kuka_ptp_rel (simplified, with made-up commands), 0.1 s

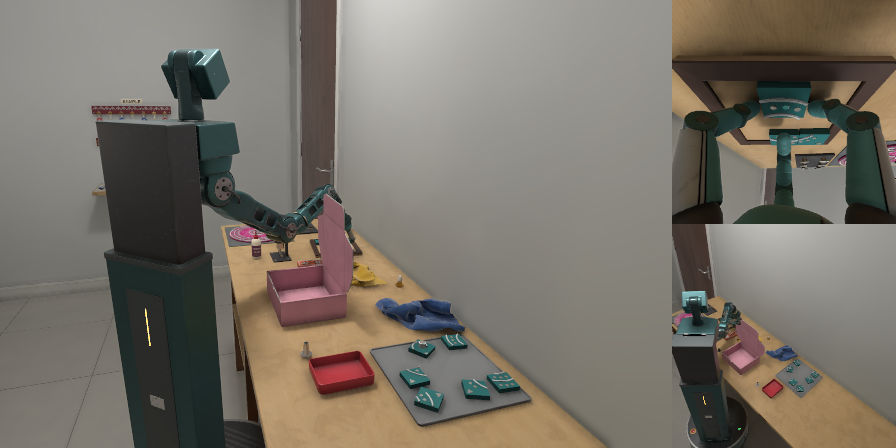R joints 10 50 63 -22 -87 -101, 698 -111 835, 35 24 -91, -12 97 21, 52, tips 0 -41 152, 35 20 152, -18 11 148. Torso joints 542. Base. Camera -824 -759 1420, 88 38 -29, 40 -92 2

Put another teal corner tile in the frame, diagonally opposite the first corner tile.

PTP_REL {A1 0.01, A2 0.12, A3 0.17, A4 0.01, A5 -0.26, A6 -0.11}
GRIP(60.1)
SET_middle({middle_x -0.9, middle_y 0.6, middle_z 0.9})
